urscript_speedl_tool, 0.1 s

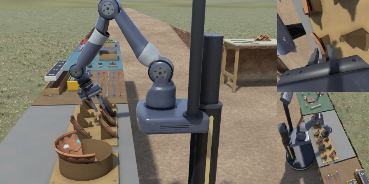R -197 521 1468, 44 90 4, -89 44 -7, 30. Base. Camera 623, 0 29 96, 100 0 0

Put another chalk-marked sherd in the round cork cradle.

speedl(in_tool([-0.002, 0.003, 0.004, 0.00, 0.00, 0.00]), a=5)
rq_move(184)
set_base([0.000, 0.000, 0.00])
